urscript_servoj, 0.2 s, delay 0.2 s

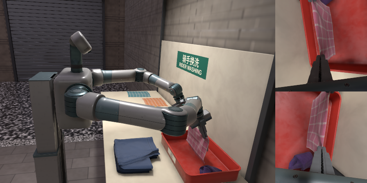R joints 88 32 -94 87 -111 64 -32, 793 -156 195, 45 12 -88, 89 0 46, 2. L joints 90 19 -97 82 -112 65 -22, 792 37 196, 46 -12 -88, -89 0 -46, 3. Torso joints 752. Base. Camera 168 -1086 775, 20 94 -29, 98 -20 4
servoj([1.5436, 0.5661, -1.6334, 1.5183, -1.9307, 1.1249, -0.5553]) # right
rq_move(250) # right
servoj([1.5784, 0.3379, -1.6934, 1.4327, -1.9470, 1.1366, -0.3926]) # left
rq_move(250) # left
set_torso([0.752])
set_base([0.000, 0.000, 0.0000])

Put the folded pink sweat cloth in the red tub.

servoj([1.4965, 0.5035, -1.6314, 1.3491, -1.9289, 1.0528, -0.6500]) # right
rq_move(246) # right
servoj([1.5289, 0.2791, -1.6937, 1.2512, -1.9435, 1.0654, -0.5001]) # left
rq_move(251) # left
